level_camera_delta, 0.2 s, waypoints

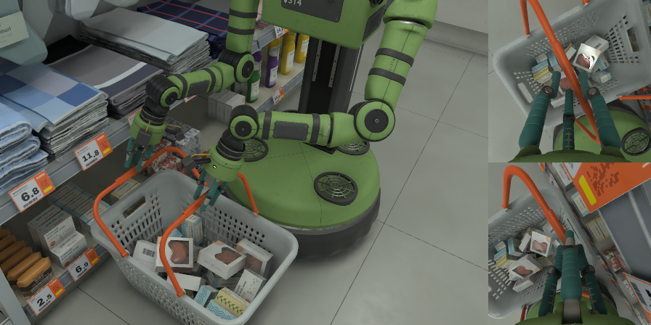R -258 767 869, -37 91 -16, -79 -22 57, 24. L -59 752 725, -37 91 -18, -80 -21 56, 34. Camera 1149, 3 65 76, 100 -5 0

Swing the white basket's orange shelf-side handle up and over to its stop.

R504497498496499495499 L494504505
